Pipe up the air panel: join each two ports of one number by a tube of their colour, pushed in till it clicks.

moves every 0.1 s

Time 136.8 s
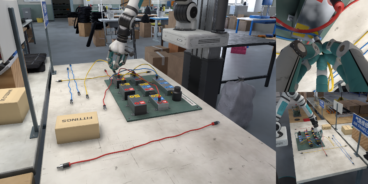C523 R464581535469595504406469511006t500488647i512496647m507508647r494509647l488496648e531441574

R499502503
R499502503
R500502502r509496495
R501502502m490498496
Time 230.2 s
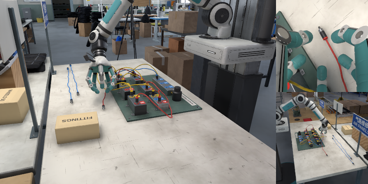C523 R457588474513577437484564575056t500464647i534489646m521529647r479529647l466489646e518465520

R503510490t500503500i497501500m498498500r502497500l503501500
R504520480500499500500t500507500i494502500m496495500r504494500l506502500
R504522480500498500500t500510500i491503500m494492500r506492500l509503500
R502519486t500505500i495502500m497496500r503496500l504502500
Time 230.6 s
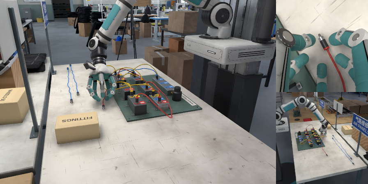C523 R459596466515577438483564575042t500472647i528491647m517524647r483523647l472491647e516470516

R502516493t500505500i495502500m497496500r503496500l505502500
R502513499t500504499i494502498m496495498r504495498l506502498
R501507502t500517492i478507488m486480488r515480487l523507488
R500503502t500502500i498500500m499499500r501499500l501500500
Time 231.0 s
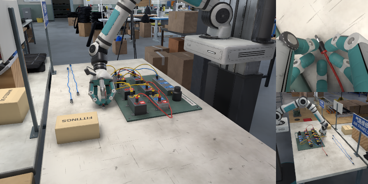C523 R459601466515577438483564575015t500483643i515495641m509512641r492512641l485495641e514474515

R500502502t500501502i501500503m501501503r500501503l499500503
R500501503t500500504i503499506m502503506r498503506l497499506
R500500503t500507501i495502502m497497502r503496502l505502502
R501502503t500506500i491503500m495495501l509503500
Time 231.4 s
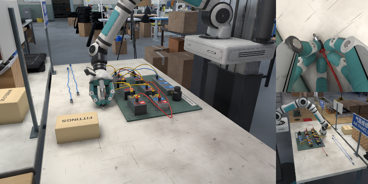C523 R459602466514577438483564575015t500485647i516495647m510512646r491512646l483495647e514474515

R501502503t500505500i495502500m498498501r503498501l505502500
R501501502t500504500i495502500m497498501r503498501l505501500
R501501502t500512493i483506489m490488490r511488490l517505489
Rt500525482i465511470m479473472r521473472l535512470
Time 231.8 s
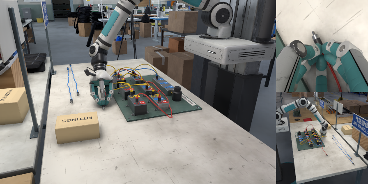C523 R459603467514577438483564575003t500491645i510497646m506508645r494507645l490496645e513475515

Rt500530476i460513460m475468462r525468461l540514460
Rt500524482i467511470m480473471r520473471l533511470
R501497500t500498501i498501499m499500500r501500500l502501499
R501494500t500500501i495501498m497498499r503497499l504501498
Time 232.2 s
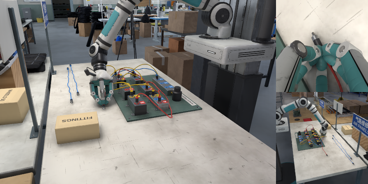C523 R459602467514577438483564575004t500491645i510497646m506508645r494508645l490497646e513475515

R501492501t500501500m497497498r503497498l505502497
R500490501t500504498i492502496m496494496r504494496l508503496
R500486501t500499500i499500499m500501500r501500500l501500500
R501487500t500509495i486505491m492489492r508489492l514505492
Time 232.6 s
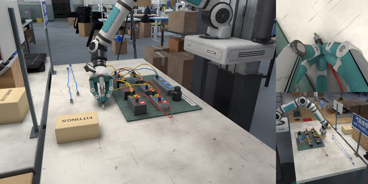C523 R459597467514577438483564575006t500489646i511496646m507509646r493509646l489496647e515472516

R501493500t500517489i475508481m485480482r515480482l524508481
Rt500520487i472509478m483477479r517477479l527509478
Rt500517488i475508480m485480481r515480481l524508480
Rt500515490i476508482m486481483r514481483l523507482
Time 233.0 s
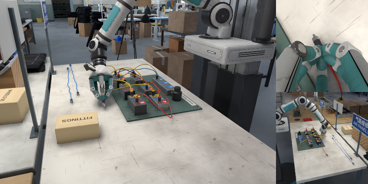C523 R459597467514577438483564575001t500492644i509497645m506507644r495507645l491497645e515471516

R501498501t500511493i482506487m489486488r511486488l518506487
R500497501t500505497i490503494m494493495r506493495l509503494
R500493501r505493495l509503495
R500486501t500505497i490503494
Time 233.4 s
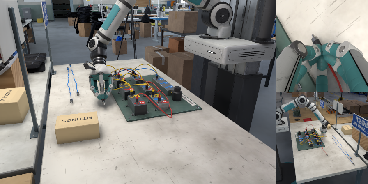C523 R458594467514577438483564575003t500491645i509497646m506508645r495508645l490497646e516470516

R501483501t500507496i488504493m493491494r507491493l511504493
R501489501t500509495i486504491m492489492r508489492l514504491
Ri485505490m491488491r509488491l515505490
Rt500499501i498500500m499500500r500499500l501500500
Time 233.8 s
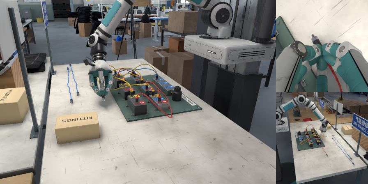C523 R458591467514577438483564575002t500491645i509497646m506508645r495507645l490497646e517467516

R501499500t500505497i491503494m495493495r505493495l509503494
Rt500499501i500500501m500501501r499501501l500500501
R501499501
Rm499500501
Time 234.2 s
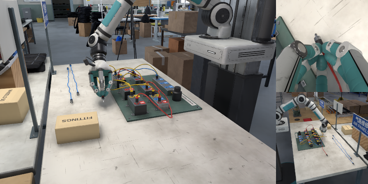C523 R459591467514577438483564575008t500489647i512496648m507510647r492510647l488496648e517467516

Ri499500499
hold
R501498500m498498499r502499499
hold
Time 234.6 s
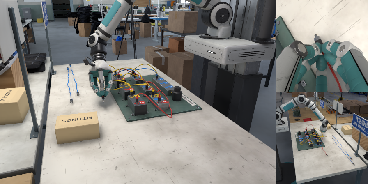C523 R459591467514577438483564575008t500489647i512496647m507510648r492510648l488496648e517467516

Rr503498499
Rm498497499
R500494501501500501500r504498498
R500482501504500502500m498497498
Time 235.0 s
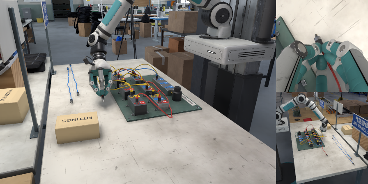C523 R458589467514578439482563576007t500489647i512496647m507509648r492509648l488496648e518466516

R502466500510499503500
R504451499517498505500r504498498
R508444502523497508500r504498498
R521447510528496509500m497497498
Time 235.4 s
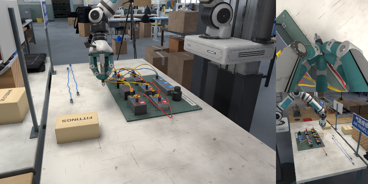C523 R461569469507593463475537589007t500489647i512496647m507509647r493509647l488496648e532450512

R534460518531496509500r504498497
R543480524532496508500i498501499m497497497
R545502526530496507500r505498497
R538525523528497506500
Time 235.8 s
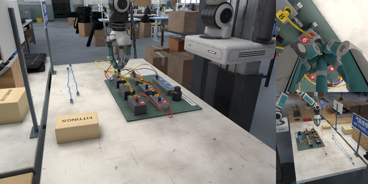C523 R478564480495600508467491594007t500489647i512496647m507509647r493509646l488496648e552436509

R528538517524497505500m496497498
R515536509516498504500
R506526504509499502500r505498498
R503513502504499501500
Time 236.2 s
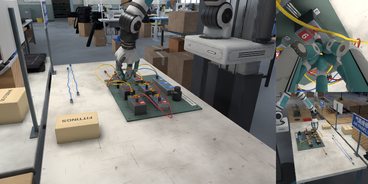C523 R484577484489595529466469589007t500489647i512496647m507509647r493509647l488496648e549440501

hold
hold
Rm495497498r506498498
hold
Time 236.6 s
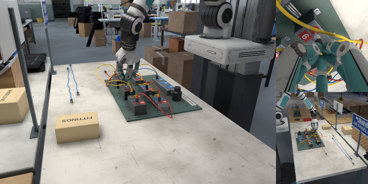C523 R484578484488595529466469589006t500489647i512496647m507509647r493509647l488496648e548441500

Rm495497497
R501500502
hold
R500499502
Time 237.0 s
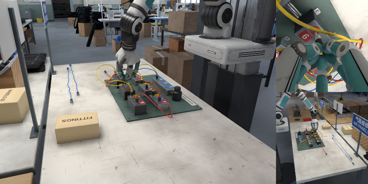C523 R484578484489595529466469589006t500489647i512496647m507509647r494508647l488496648e548441500

hold
Rm494497496
Rr506499497
R501501501m493497496
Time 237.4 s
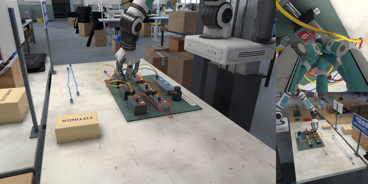C523 R484578484489595529466469589006t500489647i512496647m508509647r494508646l488496648e548441500

R502504500m493497497
R502505501
R501504502
R501503504m493496497
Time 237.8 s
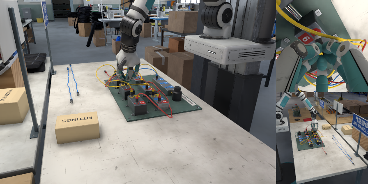C523 R484580484489595529466469589006t500489647i512496647m507509647r494509646l488496648e547442500

R501502504
R501502504
R501502504m493496496
R501502503
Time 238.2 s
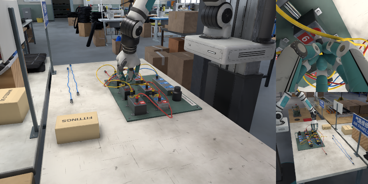C523 R484581486489595529466469589006t500489647i512496647m506509647r493509647l488496648e547442500

R501503501
R501502498
R501500495
R502499495
